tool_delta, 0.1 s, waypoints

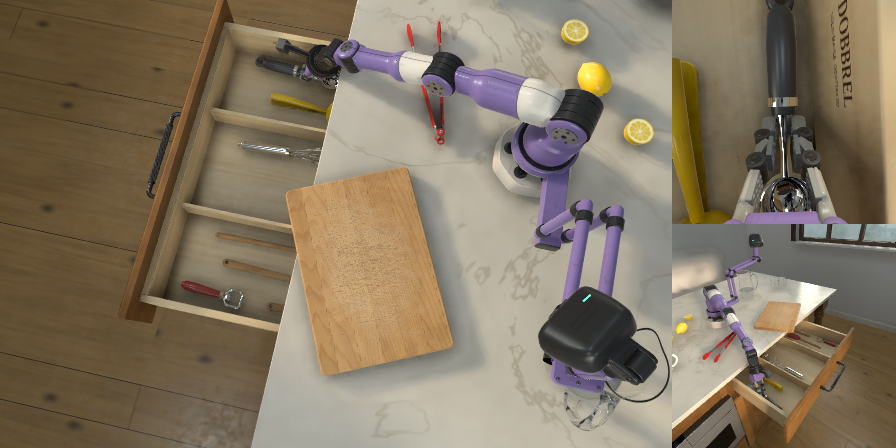R -81 1135 665, -35 89 31, 26 -23 94, 12. Camera 1161, -1 97 24, 100 1 0

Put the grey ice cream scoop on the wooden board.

R517501476500501499488
